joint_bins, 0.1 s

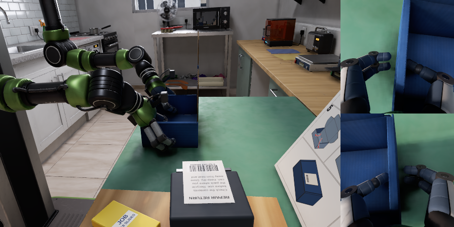R joints 0 -4 97 47 -65 64, 574 -143 18, 62 2 -78, 3 -100 0, 26, tips 0 -23 129, 12 20 130, -12 20 130. L joints -10 -5 98 40 -56 77, 565 92 17, 61 2 -79, 4 -100 0, 25, tips 0 23 129, 12 -20 130, -12 -20 130. Torso joints 650. Base. Camera 656 -733 351, -13 91 -38, 99 12 -5

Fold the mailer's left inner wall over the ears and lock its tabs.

129 127 140 125 121 136 53 128 128 128 128 128 128 128 128 128 128 127 140 123 120 136 52 128 128 128 128 128 128 128 128 129 128 128 128 128
